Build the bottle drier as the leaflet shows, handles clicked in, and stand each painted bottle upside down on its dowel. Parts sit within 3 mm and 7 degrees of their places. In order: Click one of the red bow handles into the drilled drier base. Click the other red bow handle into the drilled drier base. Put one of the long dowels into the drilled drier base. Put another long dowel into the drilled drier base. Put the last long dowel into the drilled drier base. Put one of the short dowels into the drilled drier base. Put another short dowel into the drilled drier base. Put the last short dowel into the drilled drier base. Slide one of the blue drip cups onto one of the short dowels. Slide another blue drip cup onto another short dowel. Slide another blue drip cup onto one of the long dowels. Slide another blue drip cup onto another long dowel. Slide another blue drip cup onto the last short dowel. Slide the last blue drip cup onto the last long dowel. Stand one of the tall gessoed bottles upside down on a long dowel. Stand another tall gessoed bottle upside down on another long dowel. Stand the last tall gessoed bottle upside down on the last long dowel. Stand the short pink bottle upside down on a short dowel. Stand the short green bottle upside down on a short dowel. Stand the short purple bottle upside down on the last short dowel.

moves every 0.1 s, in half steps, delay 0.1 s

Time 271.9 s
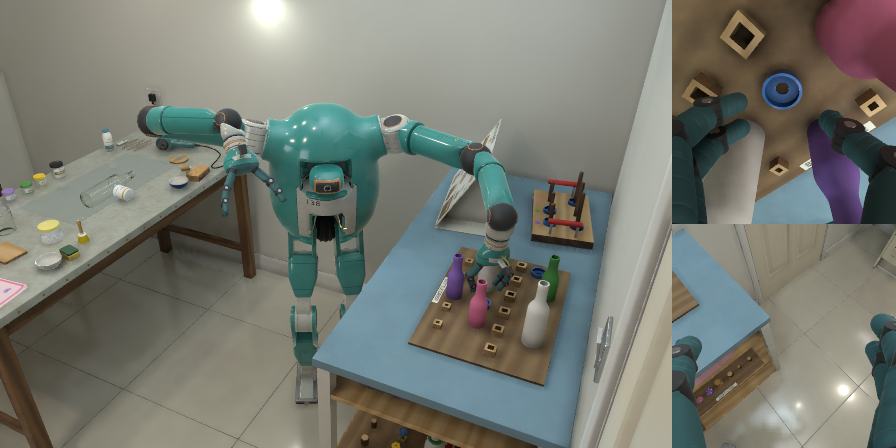C531 R446670567531564430409500459126t500425646i512574647m488574647e367647647 L599735566498599512403501477055t500536646i512464646m488465647e600674633

L501542512
L501554510
L502552504
L500544502
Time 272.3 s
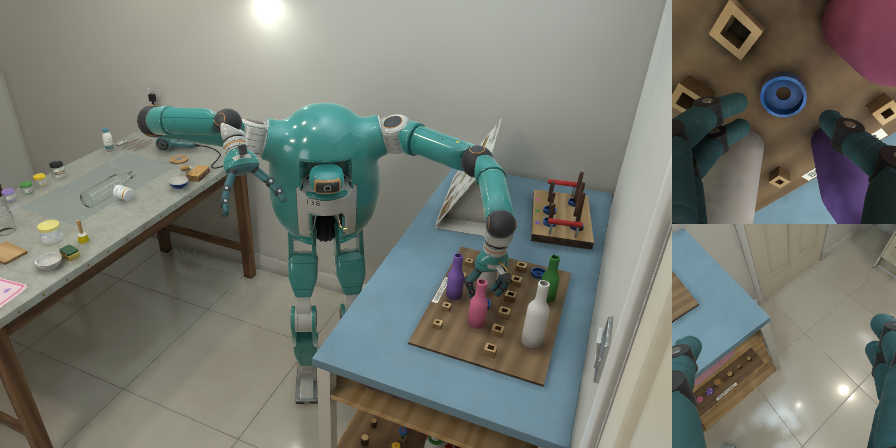C531 R446670567531564430409500459126t500425646i512574647m488574647e367647647 L600741567497599512403500477055t500536646i512464646m488465647e601677635

L500532500
L498516500
hold
hold
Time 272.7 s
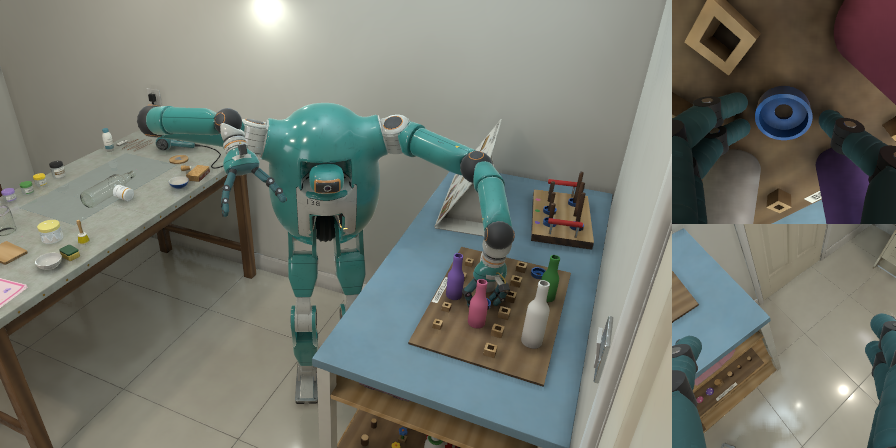C531 R446670567531564430409500459126t500425646i512574647m488574647e367647647 L600750568497599512403500477055t500536646i512464646m488465647e601680634

Lt500496500i500504500m500505499
Lt500495500i500505500
Lt500495500m500506500
Lt500495500i500505500m500505500
Lt500495500i500505500m500505500
